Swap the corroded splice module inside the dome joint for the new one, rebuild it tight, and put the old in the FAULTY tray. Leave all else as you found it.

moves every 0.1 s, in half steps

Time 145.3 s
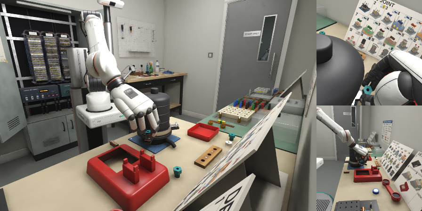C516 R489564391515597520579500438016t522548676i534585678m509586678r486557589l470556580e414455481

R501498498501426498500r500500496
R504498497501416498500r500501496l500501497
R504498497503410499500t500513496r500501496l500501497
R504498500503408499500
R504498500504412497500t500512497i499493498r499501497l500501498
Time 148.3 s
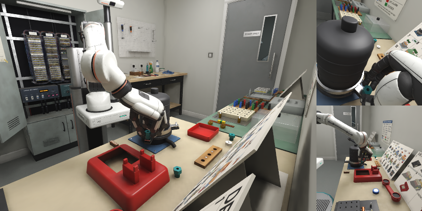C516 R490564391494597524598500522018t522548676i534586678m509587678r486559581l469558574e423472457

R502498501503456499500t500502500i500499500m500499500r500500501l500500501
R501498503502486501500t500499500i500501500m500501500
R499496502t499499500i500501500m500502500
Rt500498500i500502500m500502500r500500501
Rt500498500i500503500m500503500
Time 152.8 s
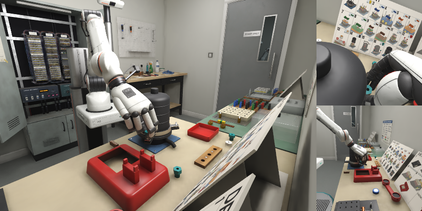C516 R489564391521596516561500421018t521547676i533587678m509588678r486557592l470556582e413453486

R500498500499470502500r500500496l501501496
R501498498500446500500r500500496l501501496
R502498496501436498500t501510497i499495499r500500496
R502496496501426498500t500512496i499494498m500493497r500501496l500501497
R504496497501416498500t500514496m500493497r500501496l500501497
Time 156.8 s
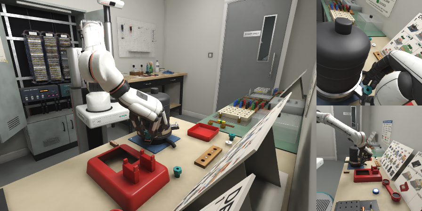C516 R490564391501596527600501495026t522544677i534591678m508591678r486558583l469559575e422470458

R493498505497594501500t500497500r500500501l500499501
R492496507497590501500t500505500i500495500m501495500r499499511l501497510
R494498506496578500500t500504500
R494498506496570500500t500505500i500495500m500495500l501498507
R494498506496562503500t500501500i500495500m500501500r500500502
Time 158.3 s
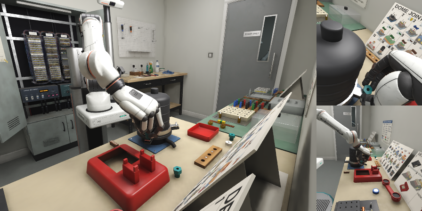C516 R489564391505597524598501478017t522548676i533587678m508586677r486558583l470558575e417462469

R505496498504410497500r500501496l500501497
R505496498504412497500t499512496i499493498m500495498
R504496500503434499500t500506498i500497499m500498499r499500500l500500499
R502496501504468500500t499500500i500499500m500501500r500499502l500499502
Rt500499500i500501500
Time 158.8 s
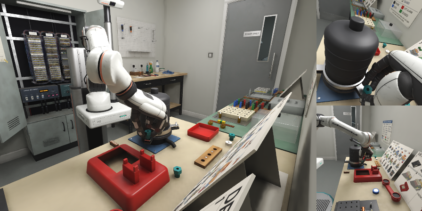C516 R490564391491597524594500533019t523547676i534588678m508587677r486558582l469558574e426477452

Rt500498500i500502500m500502500r500500501
R499498502500500500500t500498500i500502500m500502500
R499498502t500497500i500503500m500503500
Rt500498500
R499498502498518499500t499497500i500501500r500499503l501499503
R496498503496544500500m500501500r500497504l501497504
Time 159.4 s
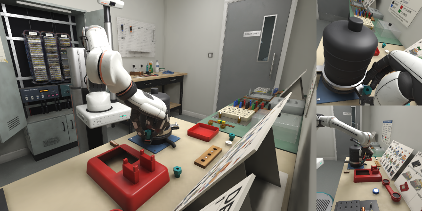C516 R490564391493597525596500529026t522543676i534591678m508591677r486558583l469557575e425477453

R493496505494560499500t499498500r500499508l502497505
R492496507489566499500i500501500m501501500l501498504
R494498506486566501500r500501505
R496496507483566502500i500500501r500501504l500501504
R498496508482562504500t500504500i500496500m500496500
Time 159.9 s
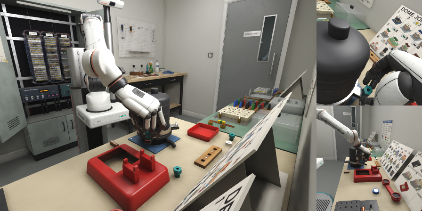C516 R490564391504598517596501471029t522541676i534592678m509592677r486556592l470554582e417460472

R495496509482560508500i500495500
R498498508485548508500t500504500i500494499
R500496504489526503500t500503500i500499500m500501500
Rt500503500m500501500
Rt500503500
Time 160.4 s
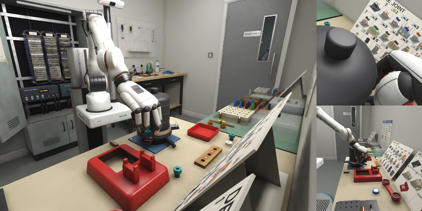C516 R490564392505600506580500440021t522546676i534588678m509590678r486557594l470555584e414454486

R497498501499490502500t500501499i499497499m500498499r500500499
R498498499500466500500t500504499i499495499m500496499r500500496l500501497
R499500497500448500500t500505498l501501496
R501498498501436498500t500507498i499494498r500500496
R500498500501424498500t500509497i499493498m500498499r500500496l501501496
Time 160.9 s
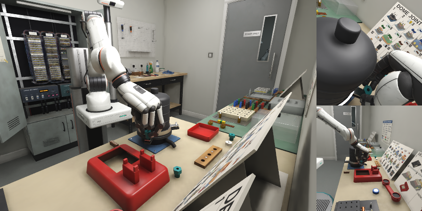C516 R490564391501600506596500471018t522547676i534587678m509587677r486557590l470556581e416457478

R500500500503432499500t500510497m500497499r500500496
R497500501503464499500t501511497i499493498m500496499r500501496l500501497
Rt501511497i499492498r500501496l500501497
Rt501512497r500501496l500501497
Rt501507498i499494498m500498499r499501496l500501497
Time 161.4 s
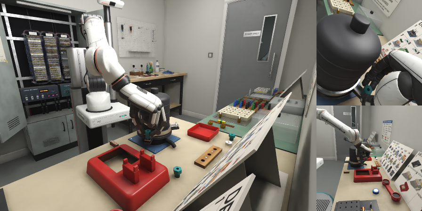C516 R489564391500600507600500502017t522548676i534587678m509587677r486558584l470558576e419462470

R500496500t501511497i498492497m499496498r499501497l500501497
R499488502t501512497m499495498r499501498
R499480502t501513496r500502498
R499474502
R499474502
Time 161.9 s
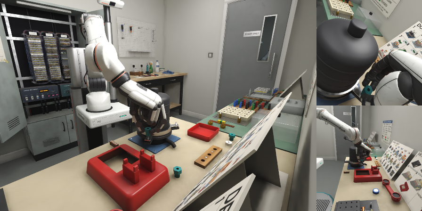C516 R489560391500600507600500502016t522549676i534586678m508587677r486560580l469559573e418461470

hold
hold
Ri499492498r499501499
hold
R496490500
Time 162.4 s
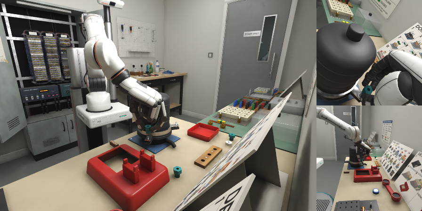C516 R489559391500600507600500502016t522549675i534586678m508587677r486560580l469559573e418461471

R488474496
R471464486500502500500
R448468474500506500500
R422476460500510500500t500512497
R401480448500512500500
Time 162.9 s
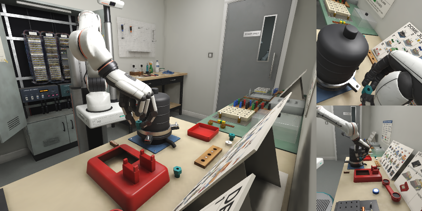C516 R479552386500600506600500498016t522549676i534586678m508587677r485560580l469559572e414460471

R387488443502514501500t500513496i498491497m500494498
R382498441502516501500t501515495i498490497m500493498
R386508442500518500500t501518494i498489496m500492497
R384518441499520502500t501516495i498490497m500493497
R387530443499518502500t501517495i498489497m500492497
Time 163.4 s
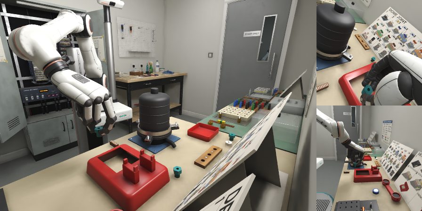C516 R447552370502600507598499482015t521549676i534585678m508586677r485560580l469559572e404462465

R396546448499516502500t501515495i498491497m500494497r500501499
R414562458501514503500t501517495i498490497m500493497
R435572469499512502500t501518494i498489496m500492497
R460572481499510502500
R481560492
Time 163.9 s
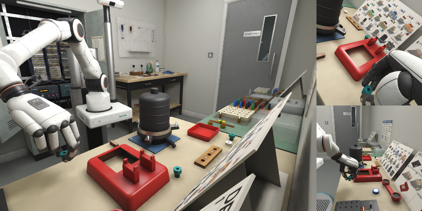C516 R426569359503600508595500469015t521549676i534585678m508586677r486561579l469559572e397469456

R492550498496504503500
R499538502
R500528504
R501520503500500500500t501516495i497491497m500493497
R501514503t501512497i498493498m501495498
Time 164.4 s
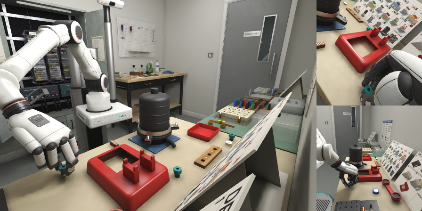C516 R425579358502600507595500468015t521549676i534585678m508586677r486561579l469559572e396472453

hold
Rt501513496i498492497
Rt501516495i498491497m500494498
Rt501518494i498490496m499493497
Rt501519493i498489496
R501500503t501519494
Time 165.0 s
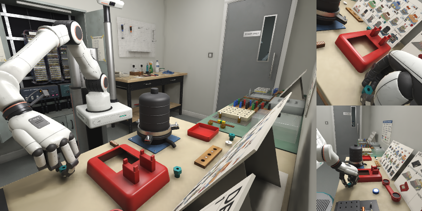C516 R425580358502600507595500468015t522549676i534585677m508586677r486561579l469559572e396472453

Rt501510497i499494498m500496498
Rt500501500i500499500m501500500
Rt500499500i500501500m501501500
Rt500498500i500502500m500502500
Rt500498500i500502500m500502500
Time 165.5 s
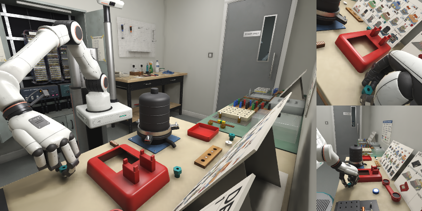C516 R425580358502600507595500468019t522547676i534587678m509588677r486561579l469559572e396472453

Rt500498500i500503500m500503500
Rt500495500i499505500m500505501r500499502l500499502
Rt500495500r500497509l501497508
Rm500502501r500499507l500499506
Rt500498500r500499504l500499503
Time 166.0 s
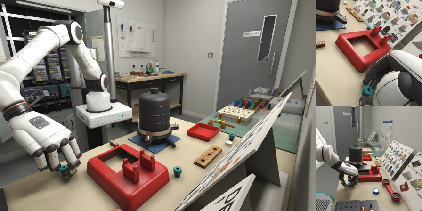C516 R425580358502600507595500468029t521542676i533592678m509593678r486559585l469557577e397472453

R499488502r500497505l501498504
R499470502r500497505
R505450507t500494501i500506501m500506500l501499505
R516432516497500501500t500492501i500508501m500507500r500500503
R532420529496498503500r500501502
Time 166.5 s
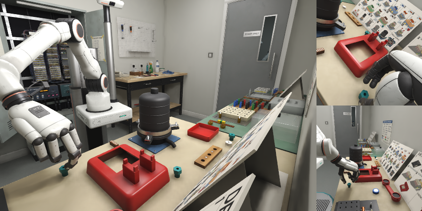C516 R427570359502600506595500468040t521536677i533597678m509597678r486556592l469555584e397468457

R552414547496498503500i500503500r500501502
R569412562496498503500
R578414570496498503500
R580420571496496503500
R583424573495496502500
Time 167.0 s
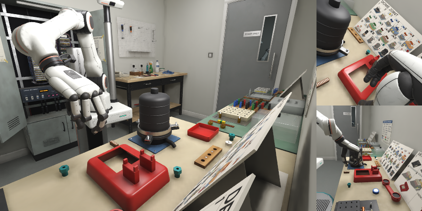C516 R445548375499600501595501470046t521533677i533600678m509600678r486557594l470555584e403455478

R584428575495496502500
R588430577495496502500
R590432578495498502500
R588436577495498502500
R590438578495496502500
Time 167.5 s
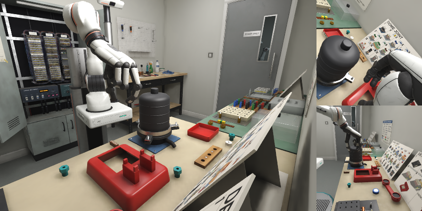C516 R469529395497600495596502472046t521533677i533600678m509600678r486557594l470555584e405449499

R590446578497496501500
R590452578497496501500
R585464574496498500500
R571484561
R547512544499498497500
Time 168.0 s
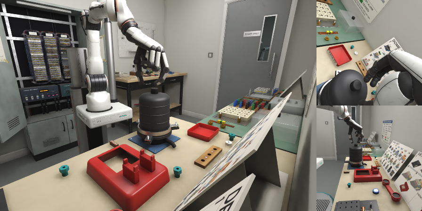C516 R492519414495599490596503473046t521533677i533600678m509600678r486557594l470555584e403448509

R527524526
R510516510
R501504503501500498500
R496498498
hold
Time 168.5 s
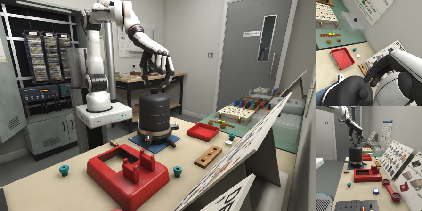C516 R496522418495599490597502474046t521533677i533600678m509600678r486557594l470555584e403448509

R498504499
R496518498500498500500
R495528497
R496528498500498500500
R498520499t500507500i500493500m500495500
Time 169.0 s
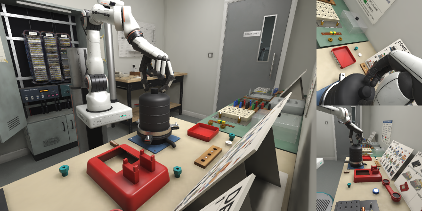C516 R496527417496599491597502476046t521533677i533600678m509600678r486557594l470555584e404448508

R497510501
Rt500507500m500495500
Rt500506500i500491499m500495500
Rt500500499m500495500
Rt500500499i500491499m500495500
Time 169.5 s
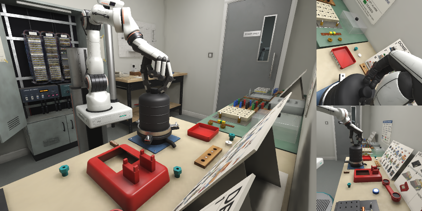C516 R496527417497599490597501475033t521539677i534595679m509592678r486557594l470555584e404448508

Ri500491499m500495500
Rm500495500
Rt500501500i499491499m500495500
Ri499491499m500495500
Ri499490499m500495500
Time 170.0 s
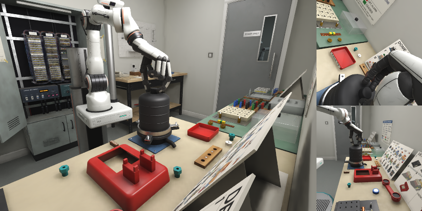C516 R497527417497599490597500475029t521537677i534591680m509584678r486557594l470555584e404448508

Ri499489499m500495500
Ri499488498m500500499
Ri499487498
Ri499487498
Ri499488498
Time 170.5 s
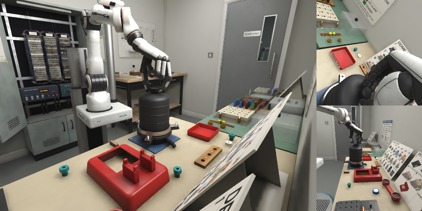C516 R497527417497599490597500475025t521537677i535582680m509583678r486557594l470555584e404448508

Rt501509498i499493497m500497499
Rt502523494i497487494m500491496r500501497l501501497
Rt503536489i495481492m499486494r500500496l501501496
Rt504539486i495478491m499484492r500500496
R495506502t504538487r500500496l501501496
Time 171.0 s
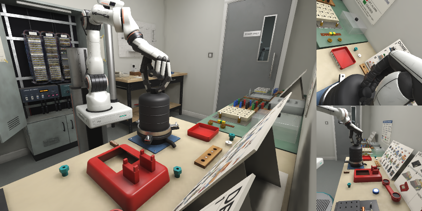C516 R496527417497600491597500475020t521540676i535582679m508582677r486557590l470556581e404448508

R496498500i495477491r500500496
R496488500r500501496l501501497
R496476500r500501496l500501497
R497460501
R497446501r499501496l500501497
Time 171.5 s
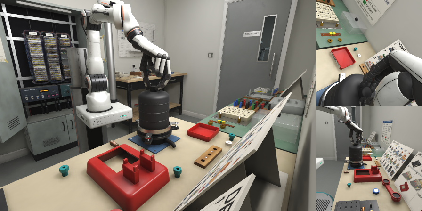C516 R496523417496599491597501475020t521540677i536581679m509581677r486558584l470558576e404448509

R497436501
R497420501t505538487r499501497l500501497
R499410502
R499408502r500502498
R500412500
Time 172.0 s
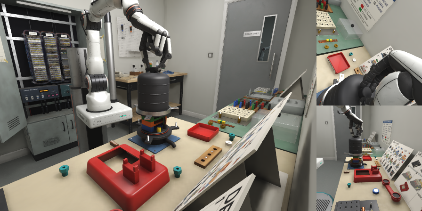C516 R496503417496599490597501476020t520540676i536580679m509582677r486559580l469559573e404448509

R498422499
R498442499
R497470501t507538486i493478491r500501499
hold
hold
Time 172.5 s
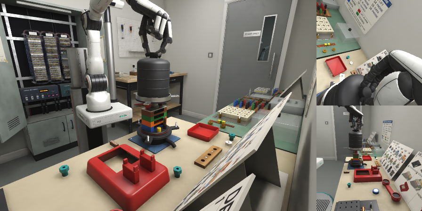C516 R496492417496599491597502476020t521540676i535581679m509582677r486561579l469559572e405449507

hold
hold
hold
R497494501
hold
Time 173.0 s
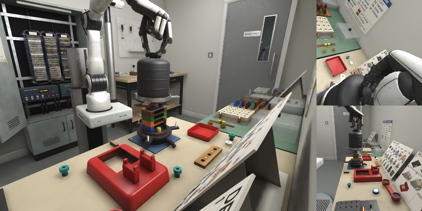C516 R496492417496599491597502476020t521540676i535582679m509582677r486561579l469559572e405448507

hold
hold
R496480503
R499464506500498500500
R507454517500496500500
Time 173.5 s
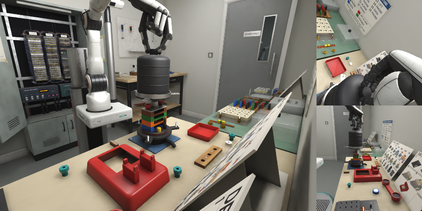C516 R496487417496599490597502477020t521540676i535582679m509582677r486561579l469559572e405449507

R515454531500494500500
R528466554500490500500
R540480574500488500500
R545498586500486500500
R546512591500482500500
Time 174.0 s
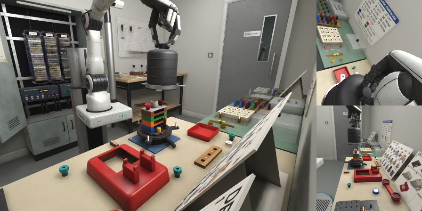C516 R506483435497599489599502487020t521540676i535582679m509582677r486561579l469559572e404448509

R543530585500480500500
R541542579503480499500
R538558573503480499500
R533566566501480498500
R527578555501480498500
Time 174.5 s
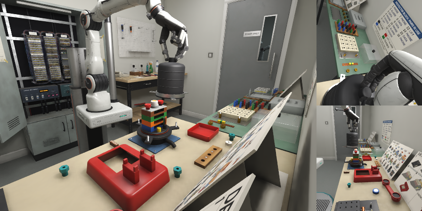C516 R518499455498599489600503506020t521540676i535582679m509582677r486561579l469559572e402448512

R521584545502480496500
R516592534504482497500
R511596526501482498500
R505590516501486498500
R501578510501490498500
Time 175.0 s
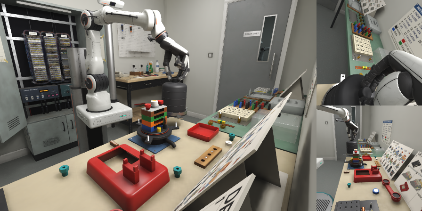C516 R522524463500599489598502522020t521540676i535582679m509582677r486561579l469559572e403448511

R498562504501492498500
R496550503501494498500
R496538500500496500500
R497530501500498500500
R497522501t506537487i494476490
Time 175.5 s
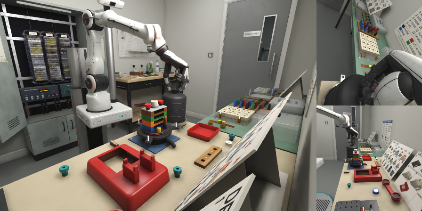C516 R523537463501599490597502526020t521540676i535582679m509582677r486561579l469559572e406448510

R496512500
R496504500
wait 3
R497496501
R497498501
hold
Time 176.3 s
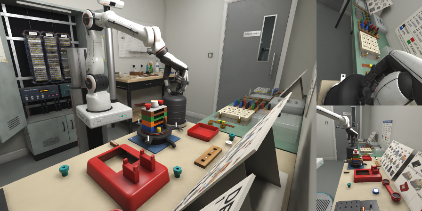C516 R522539463501599490597502526020t521540676i535582679m509581677r486561579l469559572e406448509

R497498501
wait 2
R498496499
R498500499t504529491i495482493m499488495
Rt501510498i498494498m500496498
R497498501t500499500i500501500m500501500
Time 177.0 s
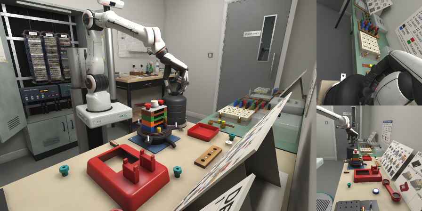C516 R523539463501599490597502526022t521539677i534582679m508582677r486561579l469559572e406448509

Rt500499500i501501500
Rt500499500i500502500m500502500
Rt500499500i500502500m500502500
Rt501496500i499507500m500507500r500499502l500499502
Rt501491499i500516498m501515500
Rt500494499i499515498m501513500r500497509l501497507
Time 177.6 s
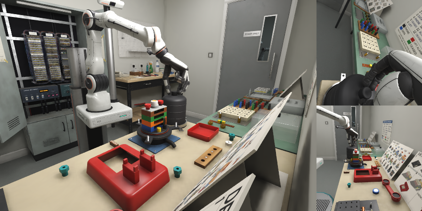C516 R522539463501599490597502526036t521533677i534591679m509591677r486560581l469558574e406448509

Rt500499500i499508499m500507500r500498506l501498505
R498496499t500504500i499500500l501497505
R498478499t500505501r500500503l501498504
R495460497t500503500i500501500r500499507l501500506
R488450484500508500500t500506499i500499500m500498500r500500504l501501503
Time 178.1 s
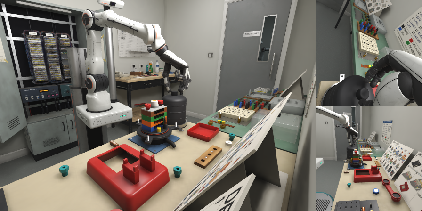C516 R522535463501599490597502526042t522535677i533598678m509598677r486557590l470555582e405448510

R480456466502518501500t499500500i500500501m500500501r500500503l500501502
R466468441504534500500t500499500i500499500r500500501l500500501
R454478418504548500500
R448492408504556500500
R446498407505562498500
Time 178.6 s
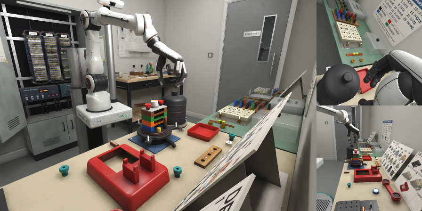C516 R512528446498600494600501491041t521535676i533598678m509598678r486557593l470555585e401448512

R447504410504564497500
R447510410503562499500
R447516412503556499500
R453522422501548498500
R464530440498536499500
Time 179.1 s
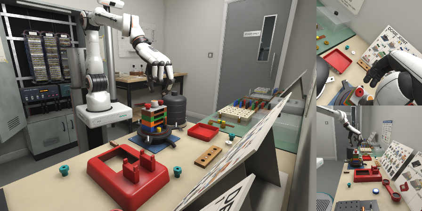C516 R499531423500600501581500441041t521535676i533598678m509598678r486557593l470555585e400448513

R473538458497524501500
R485526481
R496510495497504501500
hold
hold
